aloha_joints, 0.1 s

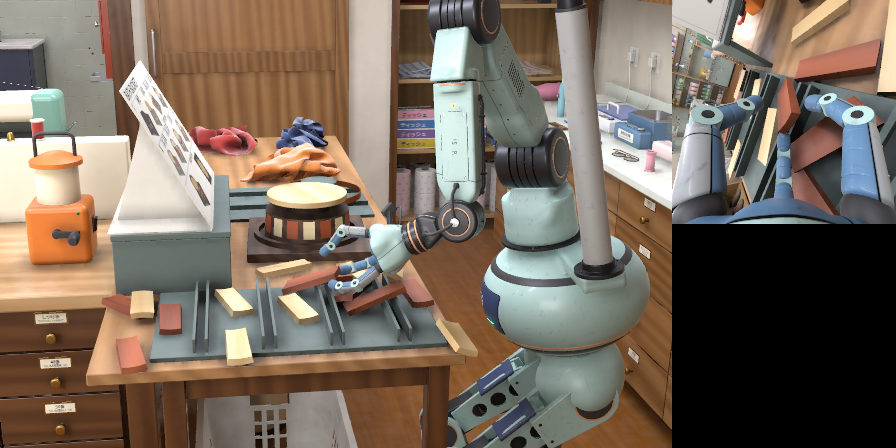R joints -54 27 139 -104 70 -15, 360 192 66, 85 -29 -45, -44 7 -89, 54, tips 0 -35 146, 31 18 146, -31 17 146. Torso joints 180. Base. Camera 413 1728 633, -3 -95 -30, -100 3 0
[-0.946, 0.470, 2.422, -1.810, 1.219, -0.265, 0.38, 0.000, -0.035, 0.146, 0.031, 0.018, 0.146, -0.031, 0.017, 0.146, 0.180, 0.000, 0.000, 0.000]

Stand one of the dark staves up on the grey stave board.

[-0.947, 0.468, 2.423, -1.809, 1.219, -0.267, 0.32, 0.000, -0.031, 0.145, 0.025, 0.015, 0.145, -0.025, 0.014, 0.145, 0.180, 0.000, 0.000, 0.000]
